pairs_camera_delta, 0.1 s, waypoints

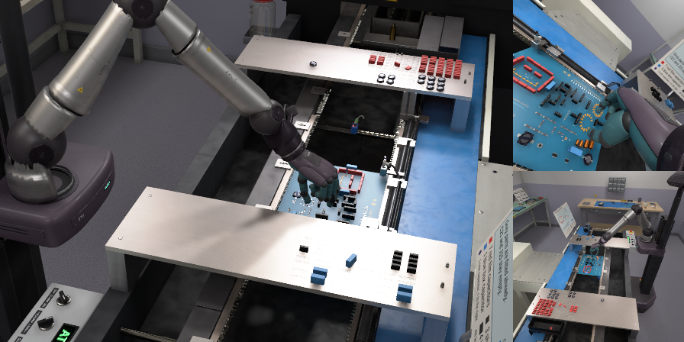R 140 65 1650, 2 83 56, 96 14 -24, 21, tips 15 22 124, 15 72 126, 6 43 74, -10 40 66, -21 39 59. Base. Camera 1196, 1 -82 -57

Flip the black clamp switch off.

position x=-28 y=-8 z=-55 rotation rx=+0.0 ry=+0.0 rz=+0.6 grip=+1 thumb thumb_x=+0 thumb_y=+0 thumb_z=+0 index index_x=+0 index_y=+0 index_z=+0 middle middle_x=+0 middle_y=+0 middle_z=+0 ring ring_x=+0 ring_y=+0 ring_z=+0 little little_x=+1 little_y=+0 little_z=+0 | base forward=+0 left=-1 turn_left=+0.0
